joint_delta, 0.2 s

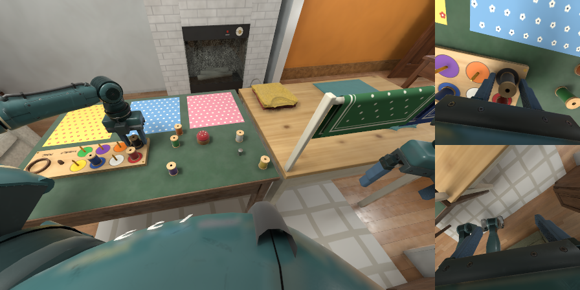R joints -28 119 22 121 108 -70 40, 369 -326 917, 0 0 -100, 0 -100 0, 110. L joints 75 77 -85 101 85 -82 50, 415 420 814, 0 0 -100, 42 -91 0, 50. Torso joints 316. Base. Head 15 48. Camera 105 20 1242, 65 17 -74, 26 -97 0

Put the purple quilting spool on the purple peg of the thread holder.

L514505512509508476503504
